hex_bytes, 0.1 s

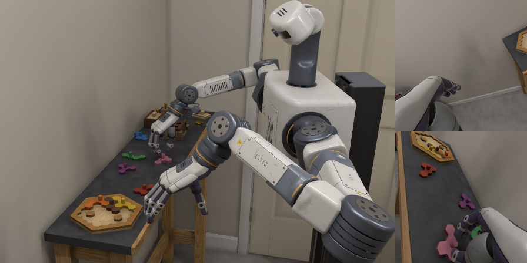R -111 769 1707, 0 100 0, -85 0 -52, 22, tips 15 29 124, 24 65 125, 7 65 125, -10 40 66, -21 39 60. L -33 582 967, 0 100 0, 99 0 11, 96, tips 15 12 123, 21 -106 124, 4 -106 125, -13 -107 122, -28 -104 102. Base. Camera 1672, 1 38 93, 100 -2 0

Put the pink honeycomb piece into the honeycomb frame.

80080084C800800800DC9800800800800800800800800800800800800800800800800800800800800800000800800800800800800800800800800800800800800800800800800
